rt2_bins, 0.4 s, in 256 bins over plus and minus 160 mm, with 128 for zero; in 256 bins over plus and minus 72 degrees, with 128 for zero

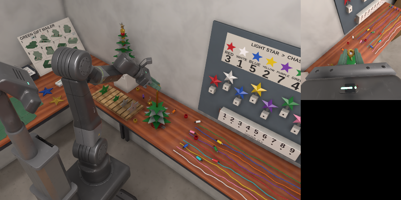R 493 -85 295, 46 -55 -70, -76 -65 1, 22. Base. Camera -365 -581 1112, 62 39 -68, 53 -85 0

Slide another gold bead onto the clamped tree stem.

0 128 130 123 129 128 129 254 128 128 128
